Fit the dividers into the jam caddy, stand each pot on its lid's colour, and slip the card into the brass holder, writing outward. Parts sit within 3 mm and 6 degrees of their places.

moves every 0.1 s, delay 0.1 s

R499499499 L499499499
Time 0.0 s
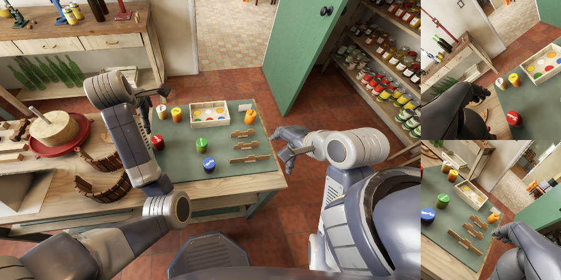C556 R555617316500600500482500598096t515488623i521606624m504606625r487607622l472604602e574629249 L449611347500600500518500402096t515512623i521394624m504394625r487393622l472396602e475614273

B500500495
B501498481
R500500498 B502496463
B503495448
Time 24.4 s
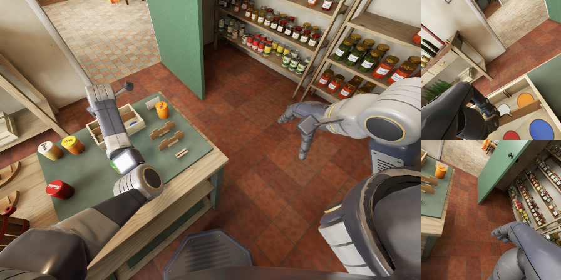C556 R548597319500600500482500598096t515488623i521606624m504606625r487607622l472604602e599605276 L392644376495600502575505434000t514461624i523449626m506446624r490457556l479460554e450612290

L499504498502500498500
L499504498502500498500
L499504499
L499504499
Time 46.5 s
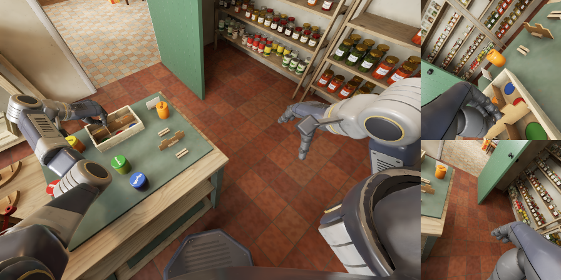C556 R548597319500600500482500598096t515488623i521606624m504606625r487607622l472604602e600605276 L386642369497597524423513437000t516453622i526452625m505455623r490457556l478459551e418607291

Lt502483491i495510495m500506496r500501501
Lt502482491m500507496
L500499498t502481491i496513495m499508496r500500499
L498500497t501480490i495514494m498508495r500499499l500500499
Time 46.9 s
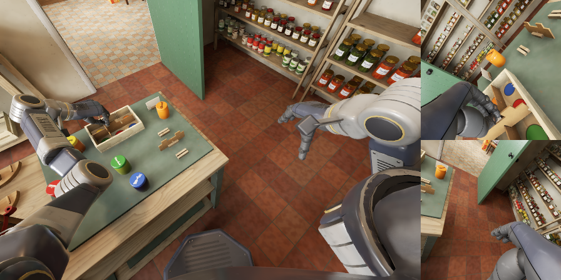C556 R548597319500600500482500598096t515488623i521606624m504606625r487607622l472604602e600605276 L387642369497597524423513437000t517452622i525449625m507454623r490458557l479459552e418607290

L497501498t500482491i495513494m498507496
L496503499t499489495i496509496m498503498r500499499
L496504500t498494497i499508497m498501500r500499498l500499498
L498505499t498500499i498504499m498498501r500499498
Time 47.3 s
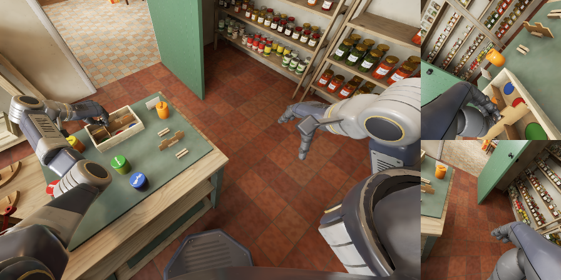C556 R549597319500600500482500598096t515488623i521606624m504606625r487607622l472604602e600605276 L385643369497597524423513437000t517452622i525449626m506454623r490457556l478459551e417606290

L499506499t499502500i498505499m500500501r500500499l500500499
L499507499t500493497i497508497m500502499r500501502l501501502
L499508498t502484492i496512494m500507496
L499509498t502480490i495513494m499508495
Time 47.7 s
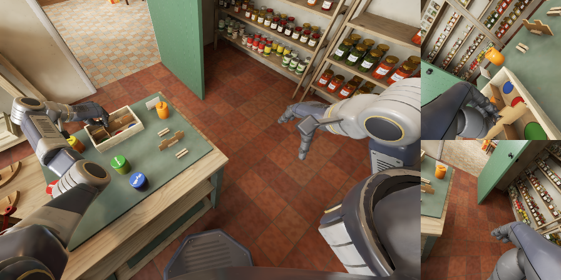C556 R548597319500600500482500598096t515488623i521606624m504606625r487607622l472604602e599605276 L385645369497597524423513438000t516452622i525450625m505454623r490457556l478459551e417607290

L498509498i495512494m500508495
L498510497t502481490i494513494m498510495r500500499l500500499
L499512497
L499512498
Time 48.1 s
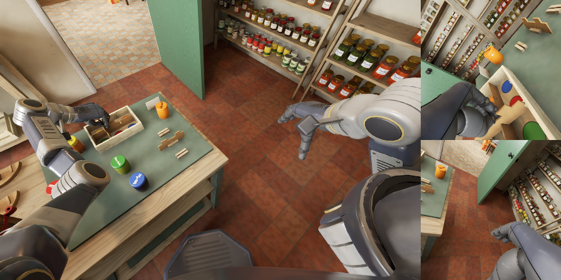C556 R554595318500600500482500598096t515488623i521606624m504606625r487607622l472604602e605604275 L390644367496597525423513437000t517449621i526453625m506454623r490457556l478459551e422605288

L500514497m498510494l500499500
L500516497
L500517497
hold
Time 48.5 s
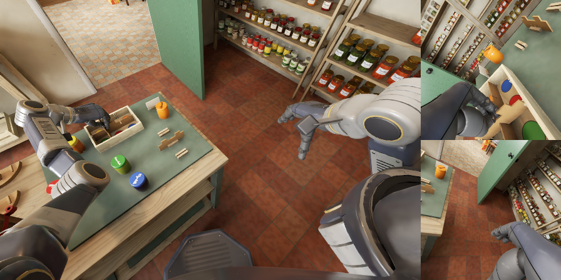C556 R554595318500600500482500598096t515488623i521606624m504606625r487607622l472604602e605604275 L390645368496597525424514437000t517449621i526453625m506454623r490457556l478458551e422605289

hold
hold
L499513496
L499511495
L499508495
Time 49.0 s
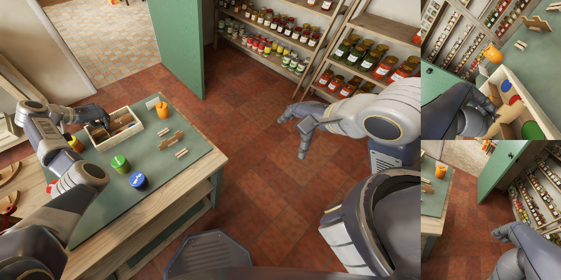C556 R554595318500600500482500598096t515488623i521606624m504606625r487607622l472604602e605604276 L390645368497597525424514437000t517448620i526453625m506455623r490457556l478458551e422605289

L499506494
L498504494
L498501494
L498499494
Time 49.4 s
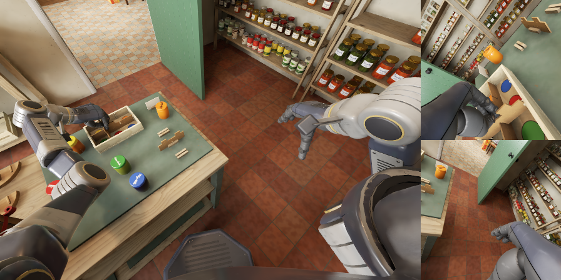C556 R548597319500600500482500598096t515488623i521606624m504606625r487607622l472604602e599605276 L384646368497597524423513437000t517449620i526453625m506455623r490457556l478458551e416607289

L499497495
L499496496
L500494498t500489495i494509496m499507496r500499500
L500493498t500491496i494508497m499506497
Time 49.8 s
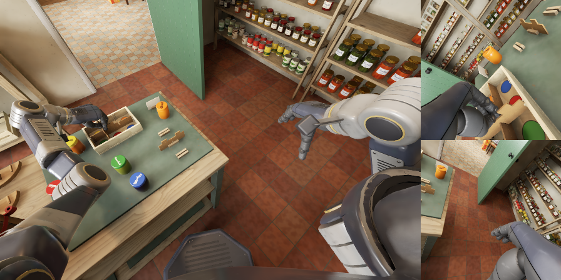C556 R549597319500600500482500598096t515488623i521606624m504606625r487607622l472604602e600605276 L384645367497597524423513437000t517449620i526453625m506455623r490457556l478458551e417608289

L499493498
L499493497i496510496
L499493497t501489495i496512495m499507496
L500494497t501486493i495513494m499508495
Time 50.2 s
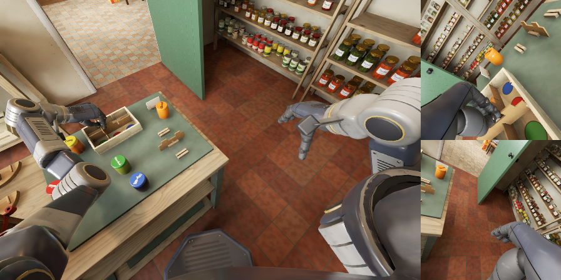C556 R549597319500600500482500598096t515488623i521606624m504606625r487607622l472604602e600605276 L384642366497597524423513437000t517450621i525451625m506455624r490457556l478458551e417608289

L500496498t499503501i498502499m500497500r500501502l501501502
Lt499500500i498503498m500498500r500502504l501502503
L500501499t502485493i496511495m500506496r500501503l501501502
L500503499t502482491i495513494m499508495r499500500l501500500
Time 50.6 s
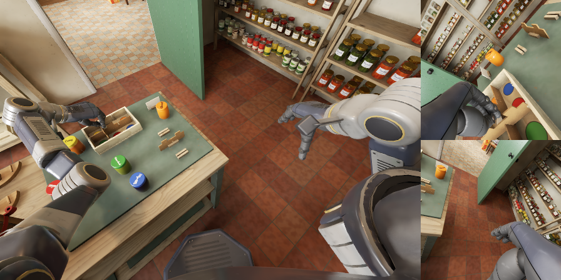C556 R548597319500600500482500598096t515488623i521606624m504606625r487607622l472604602e600605276 L384642366497597524423513437000t516448621i524450625m505454623r490458559l479460553e417608289

L500505499t502487493i496511495m500507496r500499497l500499498
L500505499t500498498i499506498m500501499
L500505499t498506501i501501500m499493505r500499498l500499498
L500505499t498507501i501500500l500500499
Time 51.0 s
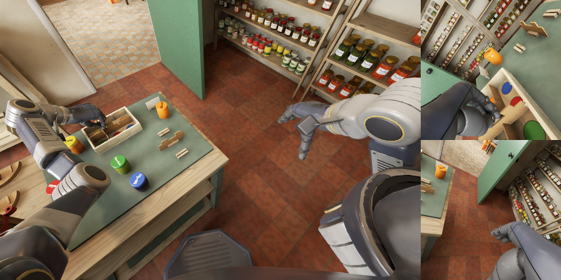C556 R548597319500600500482500598096t515488623i521606624m504606625r487607622l472604602e600605276 L384644366497597524423513437000t515448620i525450625m505459619r490457557l478458551e417608289

L500505499t498507501r500501501l500501501
L500506498t497507501i500499500m499492506r500501502l501501503
L501507498r500501503l501501503
L501507499t498505502i499500500
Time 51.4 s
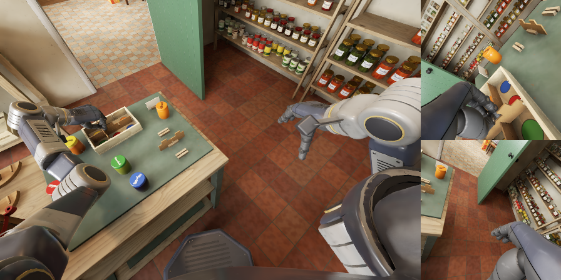C556 R548597319500600500482500598096t515488623i521606624m504606625r487607622l472604602e599605276 L383646366497597524423513437000t516450619i525450625m505460619r490458558l478459553e417608289

L500507499t499495498i498506498m499496503r500501502
L500507498t501485493i496511496m499500501r499500500
L501509498t502483492i496512495m500502500r500499498l500499498
L501510499i494514494m499504500r500499497
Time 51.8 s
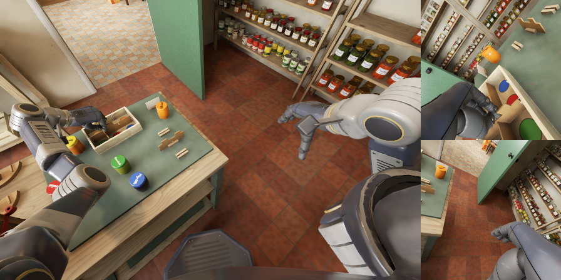C556 R548597319500600500482500598096t515488623i521606624m504606625r487607622l472604602e599605276 L383647366496597525423513437000t515445618i527452625m505460619r490458559l479459554e417609288

L501511499t502488494m499504499
L501513499t501489495r500499498l500499499
L500516500t503487494i497517492m500502499
Ll500500499
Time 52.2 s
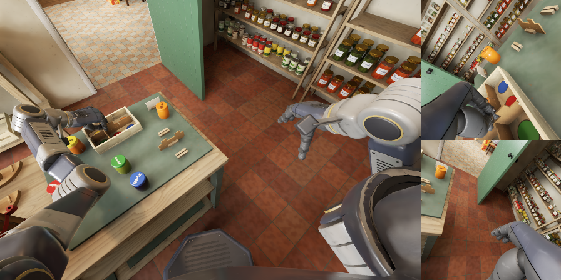C556 R554595318500600500482500598096t515488623i521606624m504606625r487607622l472604602e605604276 L389646365497597526423514437000t514446618i521451625m505463618r490457556l478458552e422607287

Lm500501500
Li496516493
hold
hold
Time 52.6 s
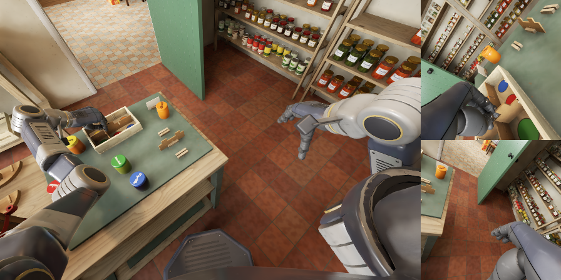C556 R554595318500600500482500598096t515488623i521606624m504606625r487607622l472604602e605604276 L389646365497597526424514437000t516444618i526451626m505462620r490457556l478458551e422607287

L501508500i493515493
L501497499
L500486499
L500478499
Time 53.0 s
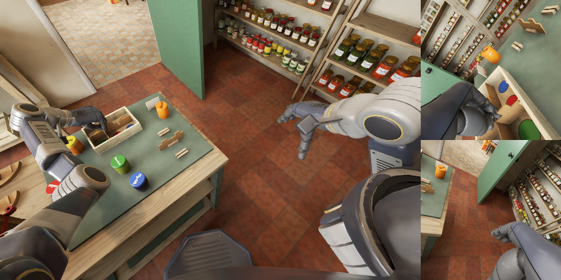C556 R554595318500600500482500598096t515488623i521606624m504606625r487607622l472604602e605603275 L389645364497597524423513437000t516445619i526452625m505462620r490457556l478458551e422607287

L501481498i493513494
L501490498
hold
Li496515493
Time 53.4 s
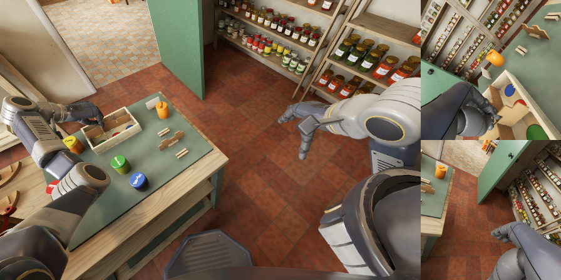C556 R549597319500600500482500598096t515488623i521606624m504606625r487607622l472604602e600605276 L384640366497597524423513437000t514446620i522451625m505463619r490457556l478458551e417607289

Lt502498500i500506497m501493503r500501501l501500501
Lt503491495i498510495m500498500r499500499l501500500
Lt502499500i498507497m500496501r499499498l500499498
L501496499500499500500t500507503i500501500m500491503r500501502l500501501
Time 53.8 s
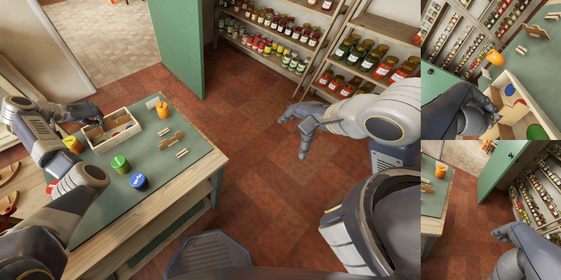C556 R549597319500600500482500598096t515488623i521606624m504606625r487607622l472604602e600605276 L384641366497597524423513437000t515445619i525453624m505461619r490457556l478458551e417607289

L501490499500497501500t500512504i501497501m499490504r501502507l501502506
L503482498500493501500t499521504i501490502m500482505r500502505l501502505
L508475497500488502500t499528504i501484502m499480504
L515476496500485502500t498526505i502487502m499478505r500502503l500500502e525511499
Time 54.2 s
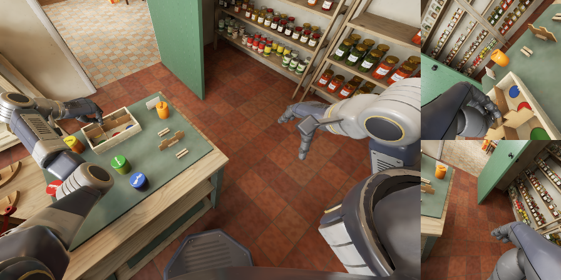C556 R548597319500600500482500598096t515488623i521606624m504606625r487607622l472604602e600605276 L385633365492597523430512429000t517452620i526445626m505452619r490459561l479460555e421610289

L522484495499483502500i502489501m499481505
L527492494499482503500i499496500m501492502r500501503
L529497493499482503500t500502500r500500502l500500502
L530499492500483503500i498499499
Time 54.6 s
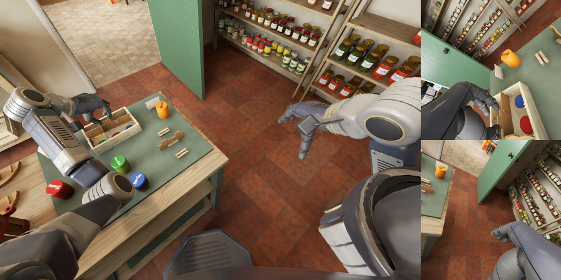C556 R548597319500600500482500598096t515488623i521606624m504606625r487607622l472604602e600605276 L396629363483597519451508413023t514472624i526435627m505433625r490461564l478460557e434617284

L530499492500483503500i498500499m501500500r500499501
L530499492500482502500m501501500r500499501l500500501
L530500493500482502500
L531500493499482502500t501500501
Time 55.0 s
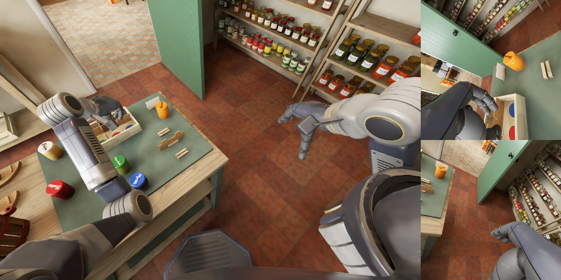C556 R548597319500600500482500598096t515488623i521606624m504606625r487607622l472604602e600605276 L409628360474596513476507403023t514473624i524435626m506434625r490460566l478460559e444624275

L530500493499482503500t501499501l501501501
L530500493499482503500i499500499
L530500493500482502500m500500501
L530500493500482502500
